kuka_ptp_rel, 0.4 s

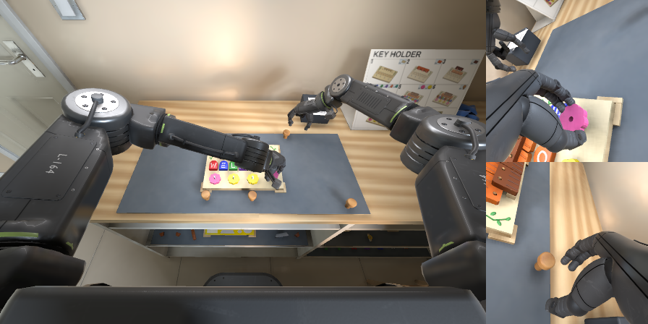R joints 81 34 -95 49 122 -53 -58, 660 -216 76, 0 0 -100, 50 87 0, 47, tips 12 9 105, 20 69 106, 5 69 105, -8 34 56, -18 32 50. L joints 88 13 -111 106 45 -50 68, 445 -98 61, 0 0 -100, -71 71 0, 32, tips 13 -16 104, 20 -61 105, 5 -62 105, -9 -36 47, -18 -35 43. Torso joints 727. Base. Head 0 54. Camera 128 -1 567, 59 0 -81, 0 -100 0

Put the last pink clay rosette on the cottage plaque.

R: PTP_REL {A1 -0.20, A2 -0.13, A3 0.04, A4 -0.25, A5 0.06, A6 0.08, A7 -0.22}
R: GRIP(47.2)
L: PTP_REL {A1 -1.05, A2 -0.34, A3 -0.78, A4 -0.98, A5 -1.37, A6 0.73, A7 0.48}
L: GRIP(17.1)
SET_torso({t1 1.7})
